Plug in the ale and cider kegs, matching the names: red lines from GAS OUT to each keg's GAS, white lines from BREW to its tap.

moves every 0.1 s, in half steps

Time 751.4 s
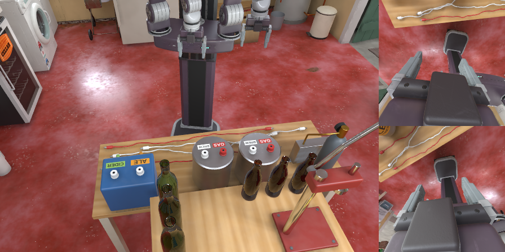C546 R501665517500600500401500513094e471574569 L569658523499600501401499513094e551566581

R498498502 L498498502
B503503505
B511511519
B521521538
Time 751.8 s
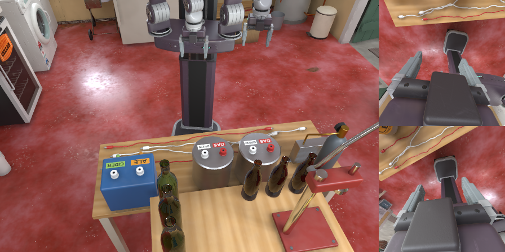C546 R505665515501600499400501509094e473574566 L573657524500600500400500510094e553566580

B530530553
B535536562
B536538564
B533534559
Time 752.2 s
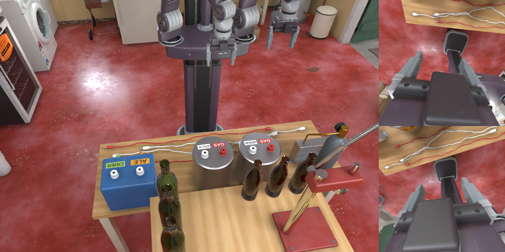C546 R536665498500600500400500492094e492574547 L601658519499600501400499492094e568566573

B526527547
B516517529
R488496510
hold
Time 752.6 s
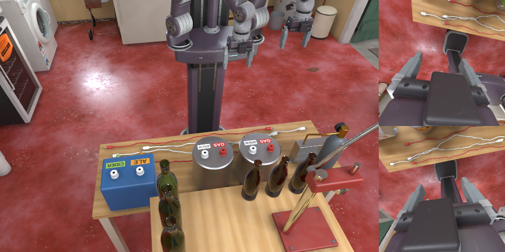C546 R548665496500600500401500485094e504573538 L612658521499600500401499485094e577566572

hold
hold
hold
hold
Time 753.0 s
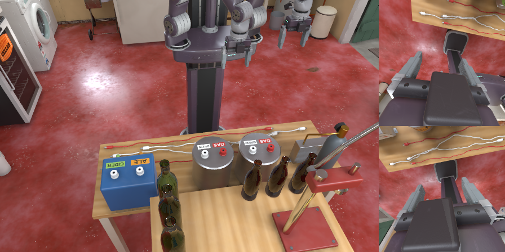C546 R547665496500600500401500485094e504574538 L611658521499600501401499485094e578566571

hold
hold
hold
hold
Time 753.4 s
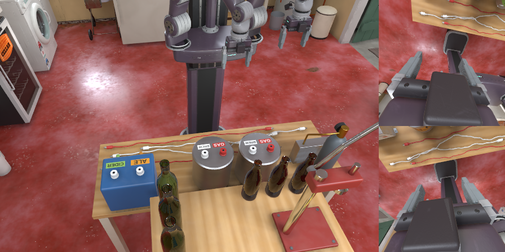C546 R547665496500600500401500485094e504574538 L611658521499600500401499485094e578566571

hold
R500504500 L500504500
R499516502e500516500 L499516502e500516500
R497530501e499534502 L497530501e499534502
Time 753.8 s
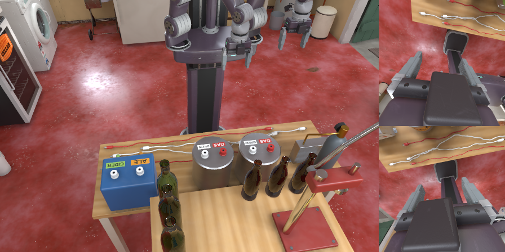C546 R547668496500600500401500485094e505575538 L611660521499600501401499485094e578567571

R497542501e500546500 L497542501e499546502
R497550501e503546499 L497550501e502546496
R497554501e503546497 L497554501e504544495
R499548502e503544499 L497548501e502542496
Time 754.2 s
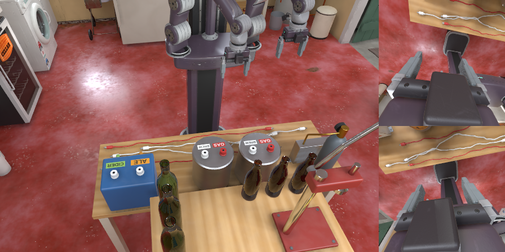C546 R547678496500600500401500485094e505584537 L611671521499600501401499485094e578576570

R500538500e500542500 L499538502e499542502
R497540501e500542500 L499540502e499542502
R497542501e500544500 L497542501e500544500
R497542501e500544500 L497540501e500544500
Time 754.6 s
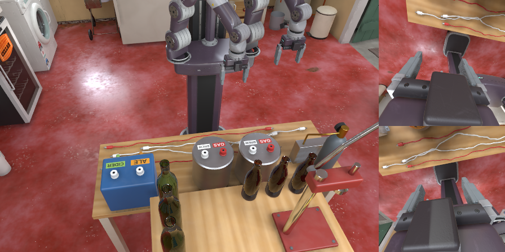C546 R547687496500600500401500485094e505593537 L611680521499600501401499485094e578585570

R499540502e500544500 L497540501e499544502
R497540501e499544502 L499540502e499544502
R497542501e500544500 L497542501e500544500
R497540501e500542500 L497540501e499544502
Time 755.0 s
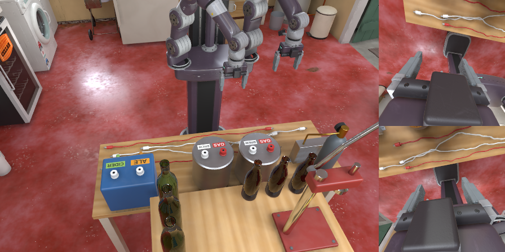C546 R547696496500600500401500485094e505602537 L611689521499600500401499485094e578594570

R499534502e497542503 L497532501e496544505
R499520502e497532503 L499520502e496532505
hold
hold
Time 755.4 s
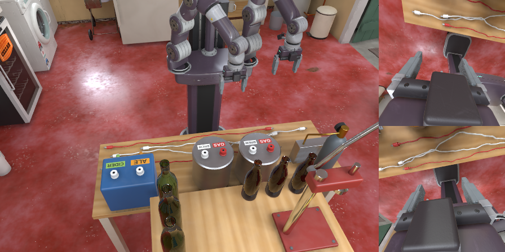C546 R547700496500600500401500485094e504608538 L611692521499600500401499485094e578601571

hold
L497500501
hold
R482506497501496503500 L498506499503504499500
R442520489501484509500 L500522494510514497500
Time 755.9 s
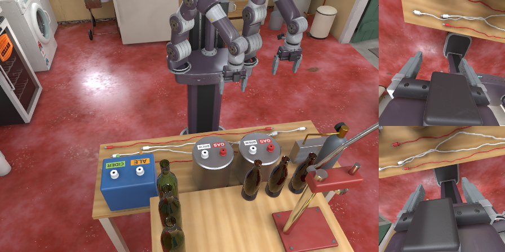C546 R546700496499600500401499484094e504608538 L611693521499600501401499486094e578601571

R406534481501472513500 L502538486515522495500
R391538477501468518500 L500544483516524493500
R389538477503468520500 L500544485516526493500
R389538477504468523500 L502544486516526493500
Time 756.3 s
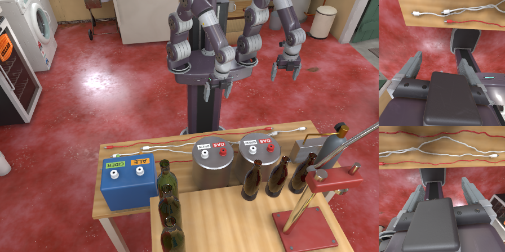C546 R526708491489599500407489464094e500609535 L612702518504599512400504504094e583602560

R390538479505470526500 L502544484517526494500
R390538479507470526500 L502544484516526493500
R392536478507470525500 L500544483516526493500
R392536478509470525500 L500546485514526493500
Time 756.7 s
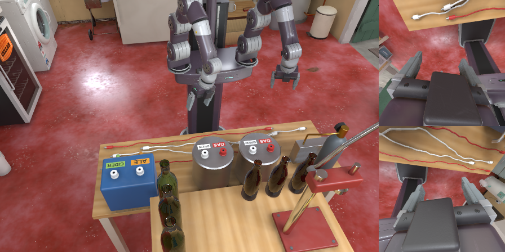C546 R504716486472596501420478444094e498611529 L612711514511597523403506523094e587606547

R392534478511470526500 L502544484514528493500
R394534479511470526500 L502544484514528493500
R396534480512472524460 L502544484514528493480
R396536480514472523460 L502546486514526493500
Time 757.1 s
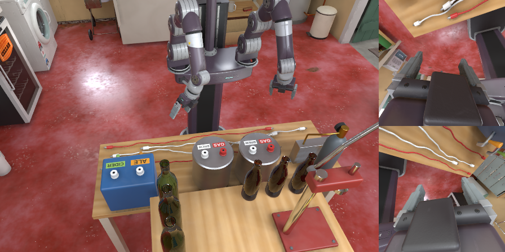C546 R482723481457590502438471427092e495616519 L613721511521593530410507543079e588612535

R394536479516470524460 L502546486512526492478
R395536477517470522500 L500548483512528492500
R395538477516470519500 L502548484512528492495
R395540477517470518500 L502546484510528491500
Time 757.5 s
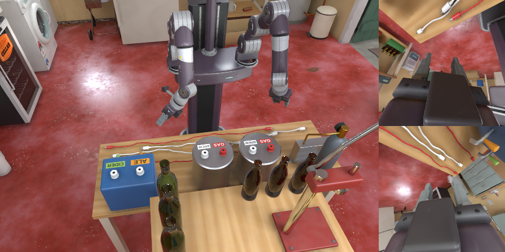C546 R461731476444583503458474413052e489624509 L614731507532588534420506560052e587620523

R397540478517468518500 L502546486510528491500
R397540478517468516500 L500546485510528491500
R398542476516468513500 L502548486510528491500
R398544476516468513500 L502548484511530489500
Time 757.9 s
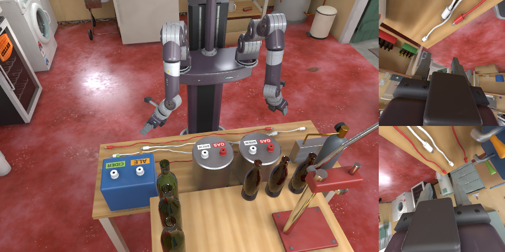C546 R439740470436576500481484403052e479634500 L614741504544583533434505575052e584630514

R399544477515468510500 L502548484509528489500
R399544477513468510500 L502548486509528489500
R399546477513468510500 L501550487508528490500
R401546477512466507500 L501550487508528490500
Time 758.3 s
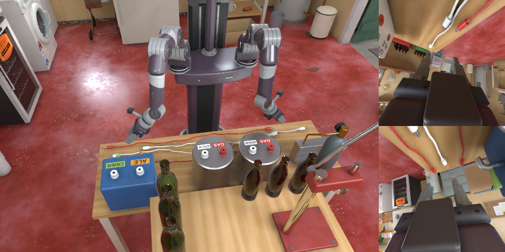C546 R418750465431572494503495400052e465645496 L614752501557577529451503587052e580641506

R406548477510470506500 L501550487509528489500
R417554481505480504500 L502552490508526490500
R437564485501490503500 L501554492506520491500
R467570491 L502558496
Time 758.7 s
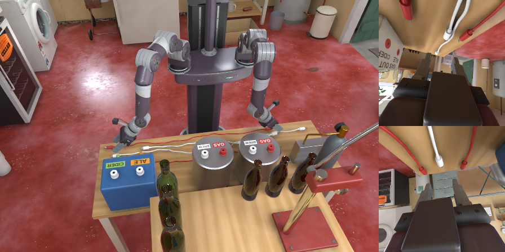C546 R401762461431571488517501401052e453658494 L614763498566571523467499595052e576654500

R488562497 L503552499
R500534500 L504530502
hold
hold
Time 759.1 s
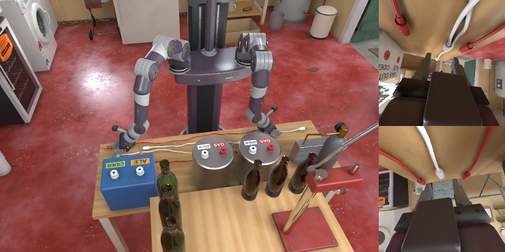C546 R399771460430571488518500402052e452666493 L615770498567570523468500595052e576661498

R501498503
hold
hold
hold
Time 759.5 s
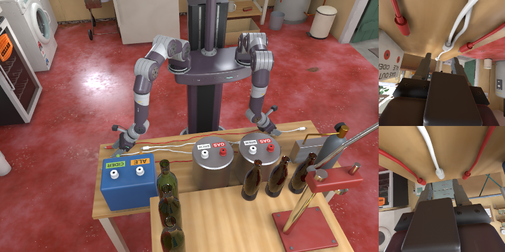C546 R399771460430571488518500402052e451666493 L614770498567571522469500595052e576661498

L503498503
L503498503500502500500
hold
hold
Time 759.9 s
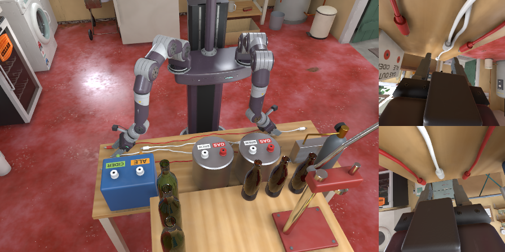C546 R399771460430571487518500402052e451666493 L615770498567571522469500595052e576660498

R502502501500496500487 L499518508500502500474
R504508502500494500474 L498534514499504502500
R506512502500494500500 L499540513
R506512502500494500500 L501532503498502499500
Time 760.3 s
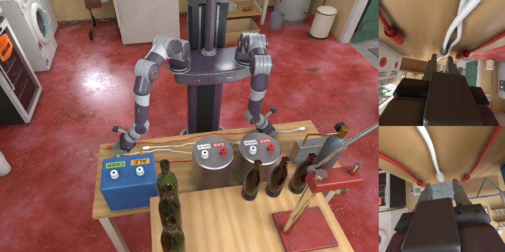C546 R400773460431571485521500402052e451668493 L614777500567571521471500596026e575665497

R506512502500494500500 L505518493
R504512502 L506504485
R502510501 L508498481499500502500
R501510503 L507500483
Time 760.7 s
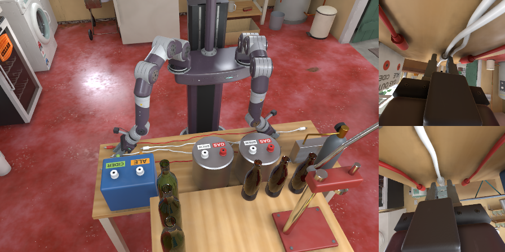C546 R400776460431571484524500403026e451670493 L615778497568571520471500596026e576668497

R501510503 L505506489
R501510503 L502512496
R501508503 L502514501
R502506501 L502512501
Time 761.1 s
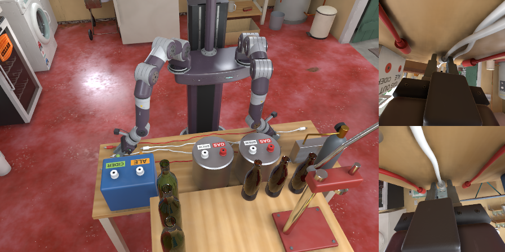C546 R400778460431571483523500403026e451672493 L616779496568571521471500596026e576670496

L501512503
R502504501500500500500
hold
R501504503500500500474 L502512501499500502474
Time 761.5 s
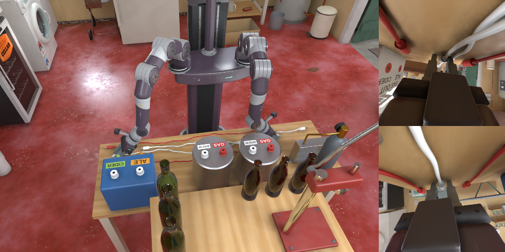C546 R400778460431570483523500403026e451673493 L616780496568570521471500596026e576670496

hold
hold
L504512495
hold
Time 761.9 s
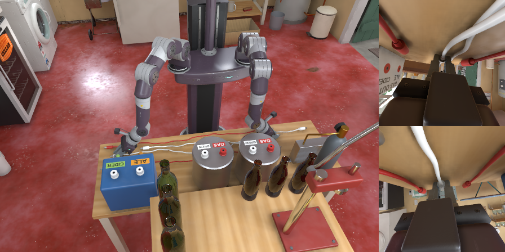C546 R400778461431570483523500403016e451673493 L615780497568570522471499596017e576671496

hold
R507472505500502494500 L498476499494498504500
R512442507498506488500 L493440501489496506500
R517422505492512482500 L483414504485488511500
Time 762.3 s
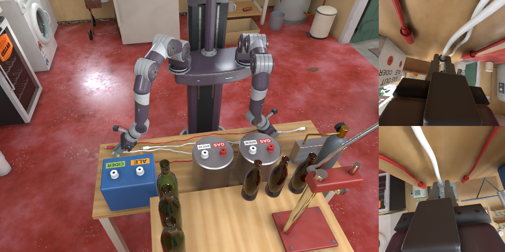C546 R401771461434574484521497402016e451666494 L614772496566573519469503595017e576664498

R524426505490518477500 L475410503481480514500
R529430499490522472500 L468414494476474516500
R532436489490522472500 L462420482475472518500
R536440485490522472500 L457422478475474518500
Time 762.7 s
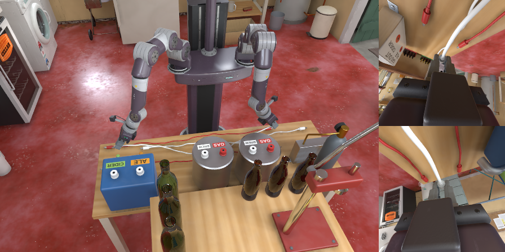C546 R407757460447583487505487401016e453650497 L607755493554583516452514587017e576643505

R538440485490522470500 L457422478476474516500
R538440485489522470500 L456424480476474516500
R536438486488522471500 L454424481476474516500
R536440486487522473500 L452426480474472515500
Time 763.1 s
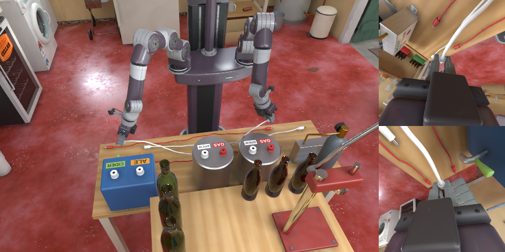C546 R415745457462592487486480403016e454637500 L597739488543590509436523573017e574628516

R538440485487522473500 L449430482474472515500
R538440485488524471500 L447434481474474515500
R538438485488524471500 L444436484474476515500
R538440487488522471500 L441440485472474515500
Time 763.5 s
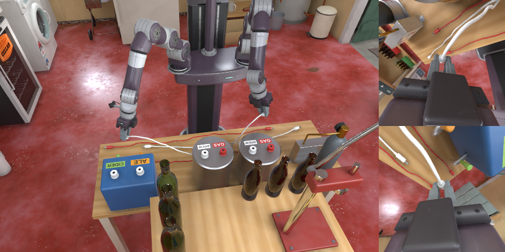C546 R422733453477596484466477409016e456629505 L586726484533594498422529555017e572617527

R536440486485522472500 L440444484472474515500
R536440485485524472500 L437448485471474512500
R537440483485524474500 L434452486471476512500
R536442480485522474500 L434456488471476514500
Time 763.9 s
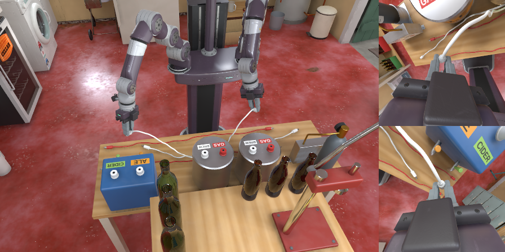C546 R429722450492597477447476418016e458622511 L573716480528595484411531534017e568611536

R536446476485522474500 L434460486471478514500
R534448469483524474500 L439462480471478514500
R532454463483524474500 L444464469471478514500
R532460459483522474500 L453470455471478514500
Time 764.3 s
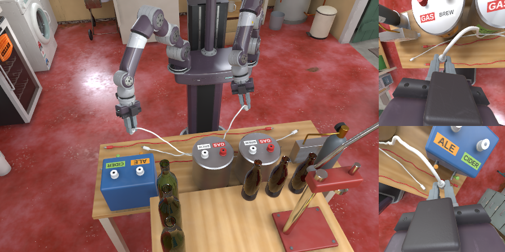C546 R436712443504594467431479431016e459619514 L560708474523592469405528512017e565609542

R530468452482522475500 L463476446469478513500
R525476448482522475500 L480482438469478513500
R522482446482522475500 L495488433468478515500
R518488445480522475500 L508494432468480515500
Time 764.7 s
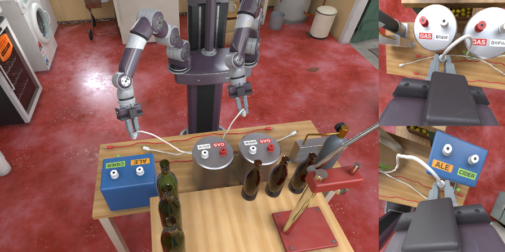C546 R441709433514588455418485445016e459621512 L557706461521586454402519492017e564611539

R517494442479522477500 L516498433469480513500e499514471
R512498442479522477500 L522500435469480513500e500518468
R511500442480522475500 L524504434469478513500e501522466
R511504442480522475500 L525504433469480513500e502526462
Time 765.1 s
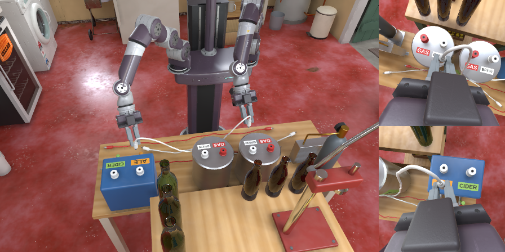C546 R443709420520578441409494460016e457625507 L561707447522577440404507474017e564615533

R512502438480520479500 L526502426472484510500e505530457
R518504430484512485500 L528504421483490506500e505534450
R521506427492506493500 L527506422492496503500e508536449
R514502450 L518502449e507524466
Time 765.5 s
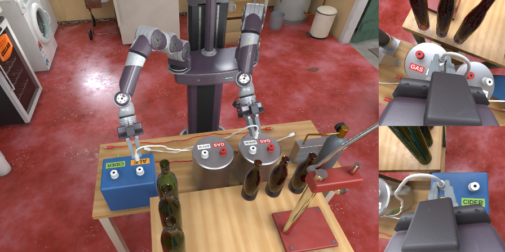C546 R447711406522572434405499467016e457633500 L565709431522572434405500467017e564621523

R508498481496502498500
L503496503
hold
hold
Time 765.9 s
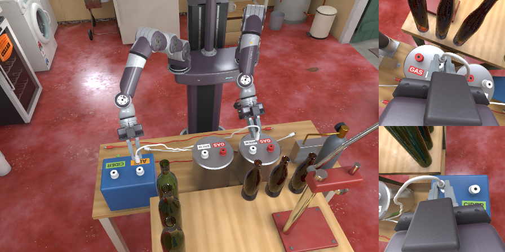C546 R447711405522571433405500468016e457635499 L566709430522571433405499468017e565622522

hold
R503498499
R504496502 L502500501
hold
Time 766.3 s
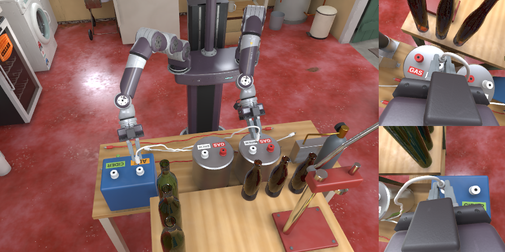C546 R447711405522571433405500468016e457635499 L566709430522571434405500468017e565623522

L503498503
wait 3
R501496503
R501498503 L501500503
R499512502 L498518506
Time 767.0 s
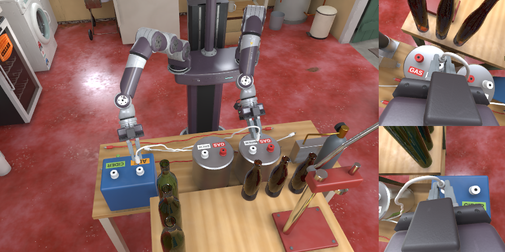C546 R447711405522571433405500468016e457635499 L566709430522571434405500468017e565623522

R499530502 L494540510
R499536502 L494550509
R499530502 L498544506
R501516503 L501526503
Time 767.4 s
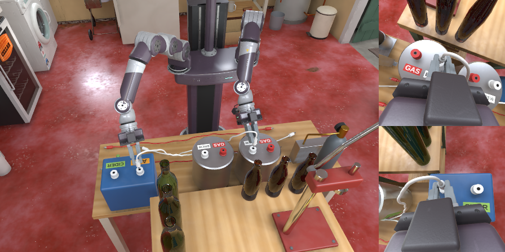C546 R447717404522571433405500468016e456638497 L565717431522572434405500468017e563627519

L503508503
R502498505 L502500505
hold
hold
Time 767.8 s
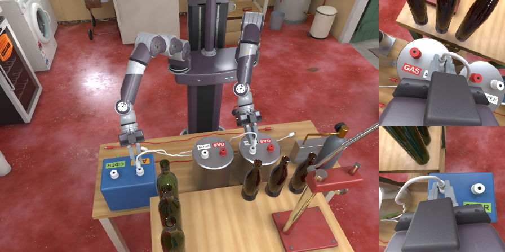C546 R447718405522571433405500468016e456639497 L565719431522572434405500468017e563628518

hold
hold
R504500502 L503502503
R506504502 L503506503
